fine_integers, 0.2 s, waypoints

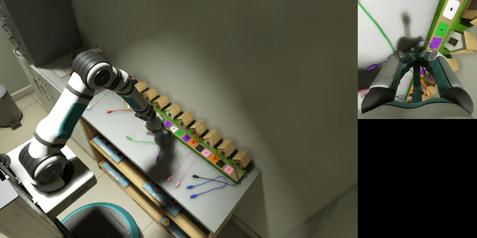R 618 -1 99, 39 4 -92, 73 -62 28, 9, tips 0 -12 145, 11 -4 145, 9 9 145, -9 9 145, -11 -4 145. Base. Camera 17 -603 1203, 51 39 -77, 66 -75 6
61817,-97,9916,26494,12961,5550,920,0,-1209,14516,1129,-389,14483,924,944,14547,-854,914,14546,-1128,-399,14462,0,0,0

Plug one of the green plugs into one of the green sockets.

64962,-2737,9681,24018,14291,5013,0,0,-1076,14454,903,-291,14370,553,662,14335,-482,649,14341,-893,-305,14379,-26,-3,0
